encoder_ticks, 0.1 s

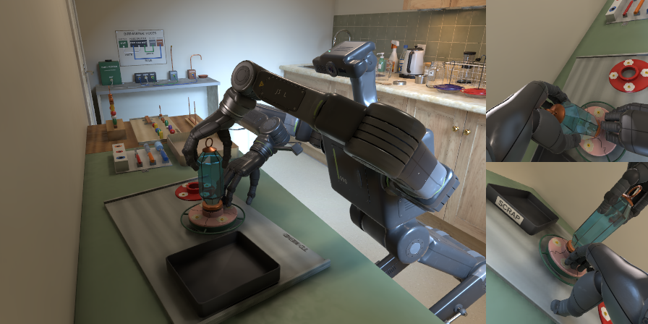R joints 121 38 -91 136 -131 74 -97, 465 -22 893, 30 14 -94, 86 40 33, 67, tips 15 6 124, 21 88 125, 4 88 125, -12 89 122, -28 91 109. L joints 141 25 -93 92 97 -73 45, 542 11 1027, 0 0 -100, -89 45 0, 53, tips 14 -14 124, 21 -80 126, 4 -83 125, -13 -75 122, -28 -77 109. Torso joints 122. Base. Camera 713 766 1332, -29 -88 -37, -95 32 -2
3424,2475,1010,3600,554,2892,950,67,15,6,124,21,88,125,4,88,125,-12,89,122,-28,91,109,3648,2331,989,3099,3154,1217,2556,53,14,-14,124,21,-80,126,4,-83,125,-13,-75,122,-28,-77,109,122,0,0,2048

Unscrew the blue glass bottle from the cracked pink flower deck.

3424,2472,1007,3594,567,2891,943,64,15,6,124,21,82,125,4,88,125,-12,89,122,-28,91,108,3724,2248,910,3078,3125,1119,2867,38,17,-37,120,21,-68,124,4,-72,124,-13,-75,122,-28,-77,109,121,0,0,2048
